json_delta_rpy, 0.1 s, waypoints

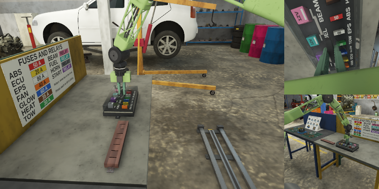R 963 47 62, 0 0 -100, -87 -49 0, 16. Base. Camera 326 781 510, 51 -75 -42, -83 -55 -2

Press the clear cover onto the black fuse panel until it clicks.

{"arm": {"position": {"x": 0.0, "y": 0.3, "z": 0.0}, "rotation": {"roll": -0.1, "pitch": 0.1, "yaw": 0.6}, "grip": 0.25}, "base": {"forward": 0.1, "left": -0.2, "turn_left": 0.0}}
